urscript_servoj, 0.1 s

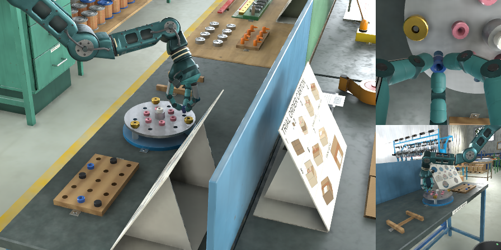R joints 6 33 66 -36 -82 -115, 578 -119 86, 0 0 -100, -32 95 0, 15, tips 0 -16 151, 14 8 151, -13 8 151. Torso joints 794. Base. Camera -131 -1537 940, 39 77 -50, 89 -45 1
servoj([0.1077, 0.5712, 1.1561, -0.6322, -1.4231, -2.0036])
rq_move(230)
set_thumb([0.000, -0.016, 0.151])
set_index([0.014, 0.008, 0.151])
set_middle([-0.013, 0.008, 0.151])
set_torso([0.794])
set_base([0.000, 0.000, 0.0000])

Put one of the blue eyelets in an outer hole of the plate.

servoj([0.1077, 0.5695, 1.1129, -0.6371, -1.3856, -1.9762])
rq_move(255)
set_thumb([0.000, -0.006, 0.147])
set_index([0.001, 0.000, 0.144])
set_middle([-0.001, -0.003, 0.143])
set_base([0.000, 0.000, 0.0001])
